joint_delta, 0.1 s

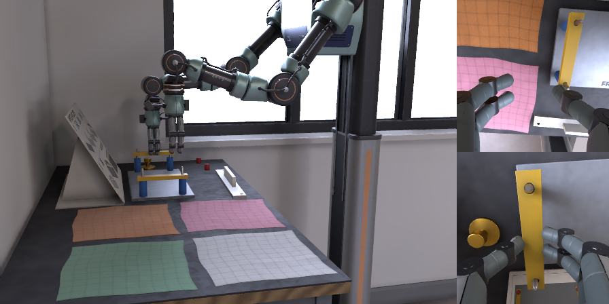R joints 40 -9 46 -6 -86 -86, 608 -153 91, -1 0 -100, -3 100 0, 18, tips 0 -18 145, 12 17 146, -12 18 146. L joints 29 0 80 0 -108 93, 566 238 177, 1 0 -100, 5 -100 0, 45, tips 0 32 145, 12 -31 147, -12 -30 146. Torso joints 856. Base. Camera 685 1587 426, -20 -96 -19, -98 20 1

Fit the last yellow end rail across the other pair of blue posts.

R502502486501512501485t500519492i500481492m500484494 L500500500500500500501t500500500i500500500m500500500 B500500500
